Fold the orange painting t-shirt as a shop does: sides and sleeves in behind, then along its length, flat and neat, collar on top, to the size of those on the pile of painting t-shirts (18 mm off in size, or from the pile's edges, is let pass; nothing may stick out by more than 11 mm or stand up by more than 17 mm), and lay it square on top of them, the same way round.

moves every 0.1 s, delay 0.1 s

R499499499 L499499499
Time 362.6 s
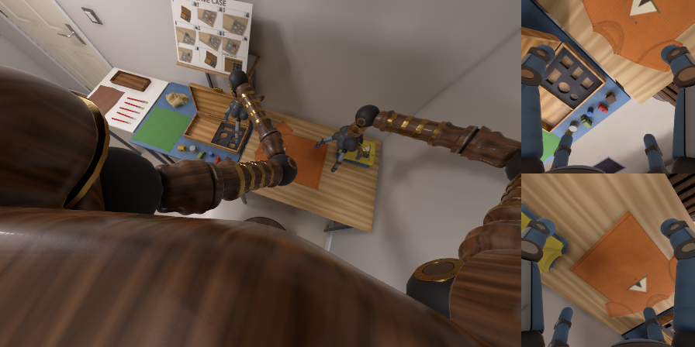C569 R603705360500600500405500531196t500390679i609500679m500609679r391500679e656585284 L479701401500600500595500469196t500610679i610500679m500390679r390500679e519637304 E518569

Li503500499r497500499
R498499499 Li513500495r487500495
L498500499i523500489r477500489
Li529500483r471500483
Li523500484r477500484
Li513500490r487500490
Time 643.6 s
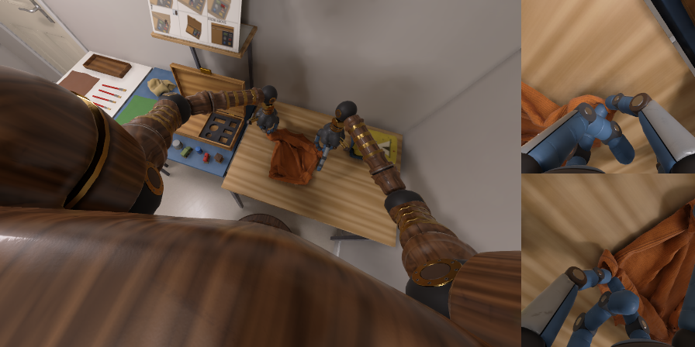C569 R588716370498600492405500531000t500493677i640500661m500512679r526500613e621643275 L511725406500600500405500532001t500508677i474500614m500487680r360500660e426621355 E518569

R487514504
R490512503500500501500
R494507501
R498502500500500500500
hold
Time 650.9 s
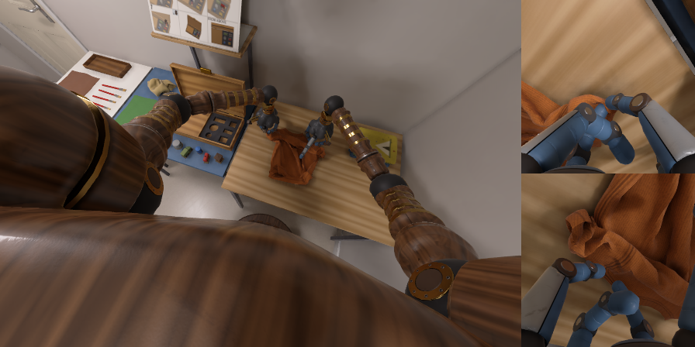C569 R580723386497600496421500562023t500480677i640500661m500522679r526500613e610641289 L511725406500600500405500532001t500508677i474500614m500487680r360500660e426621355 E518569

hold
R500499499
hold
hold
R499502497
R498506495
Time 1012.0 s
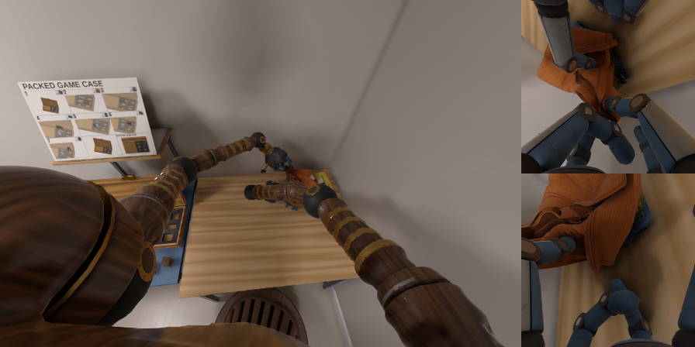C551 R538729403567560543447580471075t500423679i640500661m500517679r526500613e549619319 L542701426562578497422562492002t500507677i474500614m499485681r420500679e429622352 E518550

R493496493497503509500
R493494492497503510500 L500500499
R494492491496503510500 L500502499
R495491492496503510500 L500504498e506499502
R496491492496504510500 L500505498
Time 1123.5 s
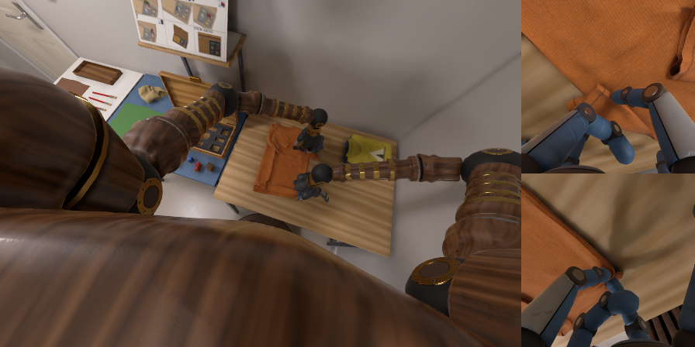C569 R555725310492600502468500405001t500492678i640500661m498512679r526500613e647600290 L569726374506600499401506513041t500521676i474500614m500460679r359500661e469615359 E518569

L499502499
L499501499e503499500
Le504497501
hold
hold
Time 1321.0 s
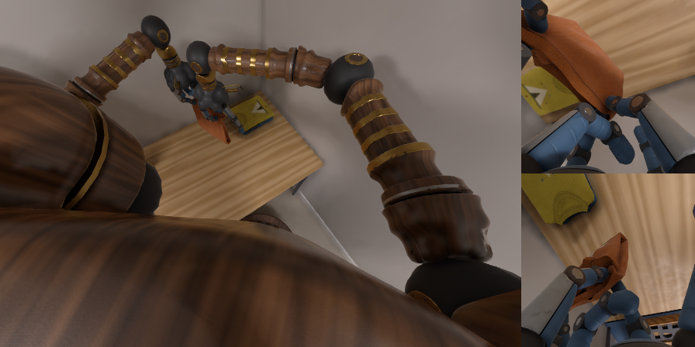C569 R454659382493599509442503419004t500490678i640500661m502513679r526500613e555577337 L425659403509600497442503419002t500507677i474500614m499486680r420500679e360599318 E518569

R512498511501505499500 L515498515501504499500
R512498511501505499500 L516498516501505499500
R512499511501505499500 L517499516502505499500
R513499511502505499500 L517499516502505499500
R514499512502505499500 L517498516502504499500
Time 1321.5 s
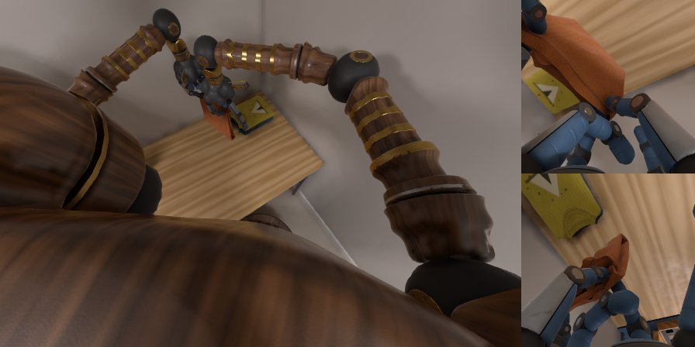C569 R460659389496599511434505425004t500490678i640500661m502513679r526500613e558575337 L434659412510599498434505425002t500507677i474500614m498486680r420500679e366598327 E518569

R514499512501504499500 L518498516502504499500
R515499512501504499500e500498500 L519498516502505499500e516495521
R516499512502504499500e501497501 L520499516502504499500e516494520
R517498513502504499500e503498500 L520499516502504499500
R517498512501504499500 L521499515502504499500
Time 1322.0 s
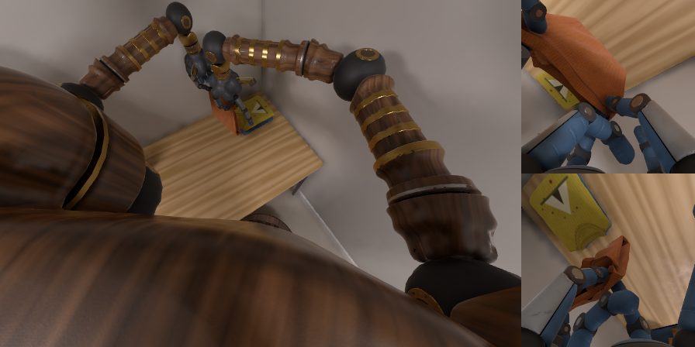C569 R468659397499599513428508431004t500490678i640500661m502513679r526500613e561574338 L444659422512599499428508431002t500507677i474500614m498486680r420500679e374596337 E518569

R517499512501504498500 L521498516502504499500
R518499512502504498500 L522499516502504498500
R518499513502505498500 L522499516502504498500
R518499513502505498500 L522499515502504498500
R518499512502504499500 L522499515502504498500
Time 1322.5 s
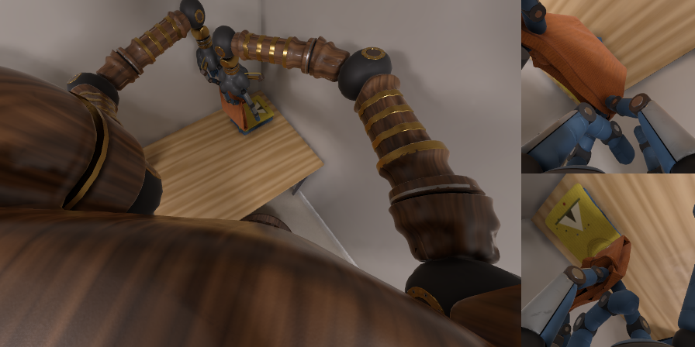C569 R478659405503599516423512437004t500490678i640500661m502513679r526500613e563574338 L455659432515599501423512437002t500507677i474500614m498486680r420500679e383596346 E518569

R519499512502503499500 L522499516502503499500
R519500513501503498500e498498500 L522499516502503499500e521495516
R519500513501504498500 L522499515502503498500e521495516
R518499512502503498500 L521499514502503498500
R518499512502502498500 L521499513502502498500
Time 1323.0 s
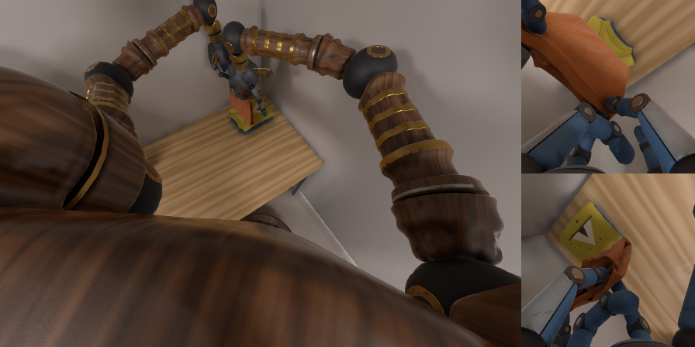C569 R488659413507598518419516443004t500490678i640500661m502513679r526500613e565573338 L467659441518598502420516443002t500507677i474500614m498486680r420500679e393594354 E518569

R519499512502502498500 L521499513503502498500
R520499511502502498500 L520499513503501498500
R519500511502501498500 L519499512502501498500
R518500511502500498500 L520499511502500498500
R518500511502500498500 L519500511502500498500
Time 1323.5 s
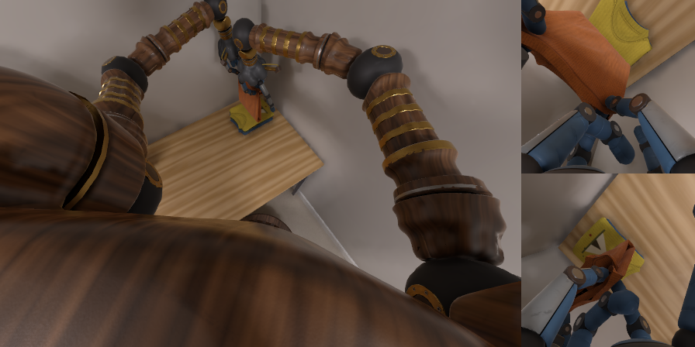C569 R498660420511597520419521446004t500490678i640500661m502513679r526500613e568573338 L478660449522598504419520446001t500507677i474500614m498486680r420500679e403594359 E518569

R518500510501500498500e496499500 L517500511502500498500e519497509
R518500510501500497500 L517500510502500498500
R517499510502500497500 L517499509502500498500
R516500508502500498500 L517500508502500498500
R516501508502500498500 L516500509502499498500
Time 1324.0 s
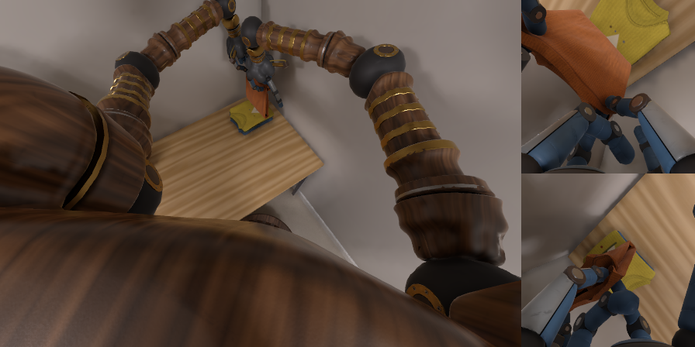C569 R507660427515596523420525446004t500490678i640500661m502513679r526500613e569572338 L487661456525597506419525446001t500507677i474500614m498486680r420500679e411593363 E518569

R516501508 L515500508502500498500
R515500507502500498500 L513500507502500498500
R513500507502500498500 L513500507502500498500
R512500506501500498500 L512500507502500498500
R511500505501500498500 L512500505502500498500
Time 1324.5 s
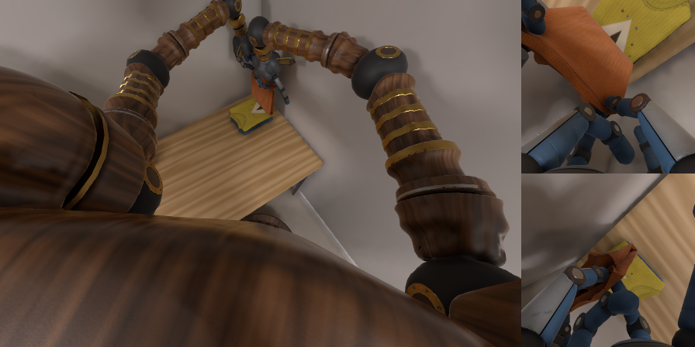C569 R515661432518595525421529446004t500490678i640500661m502513679r526500613e571573337 L495661462529595509420529447001t500507677i474500614m498486680r420500679e418594365 E518569

R511499505 L511500505
R510499505502500499500 L510499504501500499500
R510499504 L509499504501500499500
R508500503501500499500 L508499503502499499500
R507500502501501499500e491500501 L507499502
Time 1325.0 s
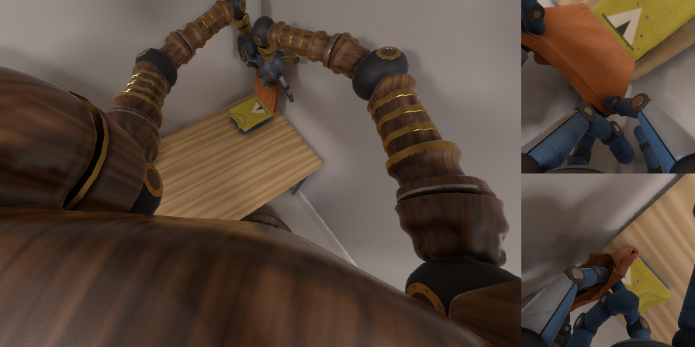C569 R520662436520594527422532447004t500490678i640500661m502513679r526500613e571574337 L500662465531594510421532447001t500507677i474500614m498486680r420500679e424594367 E518569

R505499501501500499500 L506499502501500499500
R505498501501500499500 L505499502
R504499500 L504499500501500499500
R503500500 L503499499e508496504
R502499499
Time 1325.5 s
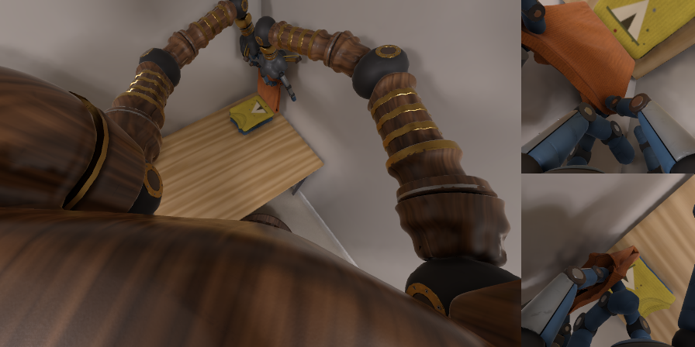C569 R523662437522594528422534448004t500490678i640500661m502513679r526500613e571573337 L503662467533594512422534448001t500507677i474500614m498486680r420500679e427594367 E518569

L501498499
hold
L501498498
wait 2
L501498498
R503498497 L502498497
L502498497
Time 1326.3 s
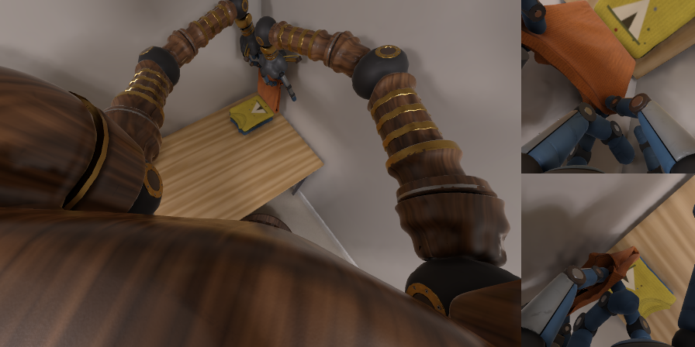C569 R523662438522594528422534448004t500490678i640500661m502513679r526500613e571573337 L503662467533594512422534448001t500507677i474500614m498486680r420500679e427593368 E518569

hold
hold
hold
E500490
E500467
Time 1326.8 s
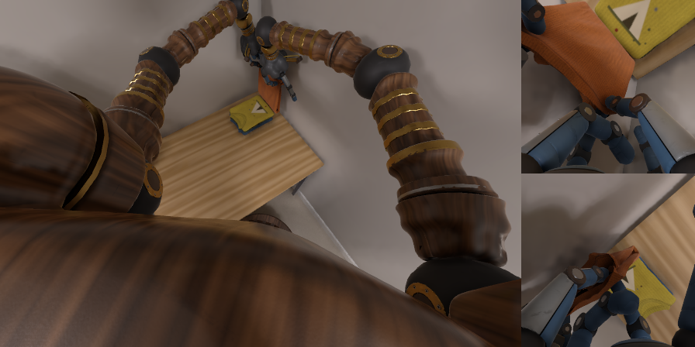C569 R523662437522594528422534448004t500490678i640500661m502513679r526500613e572573337 L504662467533594512422534448001t500507677i474500614m498486680r420500679e426593368 E518569

E500442
E500429
E500439
hold
hold
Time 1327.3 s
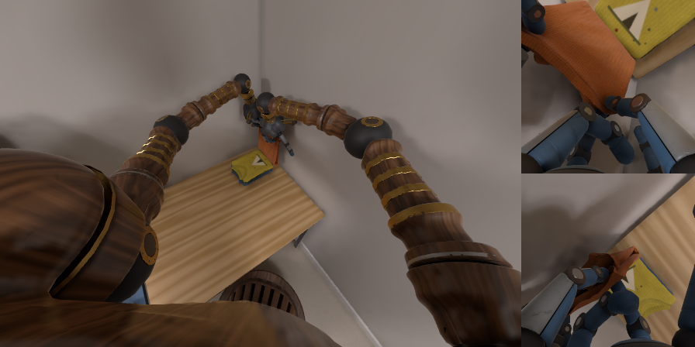C553 R523667433522594528422534448004t500490678i640500661m502513679r526500613e571578333 L503667462533594512422534448001t500507677i474500614m498486680r420500679e426598362 E518552

hold
hold
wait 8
R501499499501500499500 L501499499500500499500
R502500501 L501499501
R502500501501500499500 L502499501501500499500
